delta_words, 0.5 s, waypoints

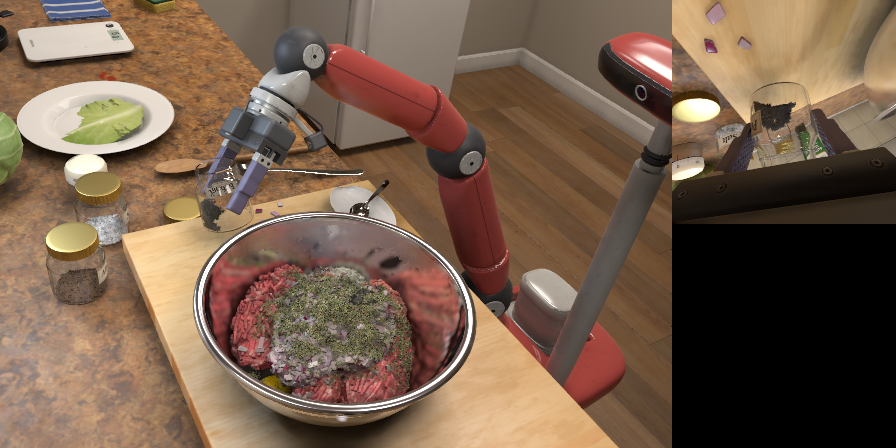R -104 543 748, -41 72 -56, 57 -27 -78, 71. Camera 1555, 6 61 79, 100 -10 0

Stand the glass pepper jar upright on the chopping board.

R right 3 down 3 near 44 tipaway 5 ccw 18 tipleft 11 close 11
